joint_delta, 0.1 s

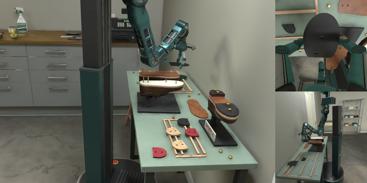R joints -48 14 120 22 -106 167, 277 292 207, -17 -8 -98, -24 -96 12, 98, tips 0 -60 153, 49 28 153, -48 28 153. Torso joints 774. Base. Camera 384 -1273 657, -19 90 -39, 97 22 3

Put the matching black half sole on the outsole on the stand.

R527423611513466496498t500501500i498499500m500500500 B500500500
